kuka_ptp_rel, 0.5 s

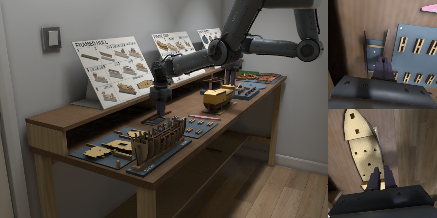R joints -22 -3 6 120 -2 -98 -94, 302 -271 942, 0 1 -100, -100 1 0, 16. L joints 20 -9 -18 57 10 -78 94, 511 78 840, 1 0 -100, -100 10 -1, 5. Torso joints 773. Base. Camera -215 1296 1277, 48 -83 -28, -86 -50 -1

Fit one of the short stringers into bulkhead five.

L: PTP_REL {A1 -11.82, A2 6.44, A3 1.92, A4 23.95, A5 0.93, A6 -10.63, A7 -4.07}
L: GRIP(0.0)
